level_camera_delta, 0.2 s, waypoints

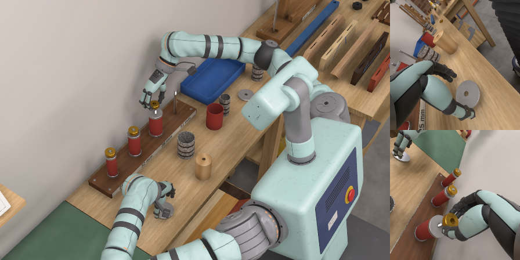R -92 1197 1250, 0 100 1, -76 1 -65, 25, tips 12 20 104, 17 58 105, 3 59 105. L -53 1314 952, 0 100 1, -46 1 -89, 69, tips 12 1 104, 18 -80 106, 3 -80 106. Base. Camera 1350, 2 72 69, 100 -3 0

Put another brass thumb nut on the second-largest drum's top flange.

R502504498500500501486t501511497i500492498m500496498 L500500500500500500500t500500500i500500500m500500500 B500500500
